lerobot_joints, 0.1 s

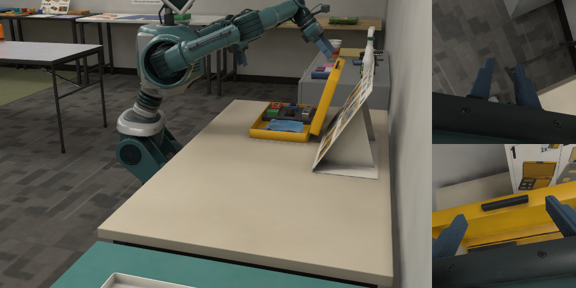R joints 114 14 -96 74 -106 85 74, 623 -70 292, 63 -16 -76, -24 -97 0, 108. L joints 129 110 -107 133 74 -103 -120, 300 475 147, 29 24 -93, 65 -76 1, 28. Torso joints 308. Base. Camera 325 -1879 598, -6 94 -35, 100 6 -1
{"right_j1.pos": 114.5, "right_j2.pos": 14.2, "right_j3.pos": -95.9, "right_j4.pos": 74.4, "right_j5.pos": -106.2, "right_j6.pos": 85.1, "right_j7.pos": 73.7, "right_grip.pos": 98, "left_j1.pos": 128.8, "left_j2.pos": 110.4, "left_j3.pos": -107.3, "left_j4.pos": 133.1, "left_j5.pos": 73.9, "left_j6.pos": -102.6, "left_j7.pos": -120.2, "left_grip.pos": 25, "t1.pos": 307.9, "forward.pos": 0.0, "left.pos": 0.0, "turn_left.pos": 0.0}

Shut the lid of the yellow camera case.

{"right_j1.pos": 112.3, "right_j2.pos": 14.2, "right_j3.pos": -97.0, "right_j4.pos": 73.6, "right_j5.pos": -107.8, "right_j6.pos": 82.8, "right_j7.pos": 73.8, "right_grip.pos": 98, "left_j1.pos": 128.8, "left_j2.pos": 110.4, "left_j3.pos": -107.3, "left_j4.pos": 133.1, "left_j5.pos": 73.9, "left_j6.pos": -102.6, "left_j7.pos": -120.2, "left_grip.pos": 25, "t1.pos": 307.9, "forward.pos": -0.1, "left.pos": -0.2, "turn_left.pos": 0.0}
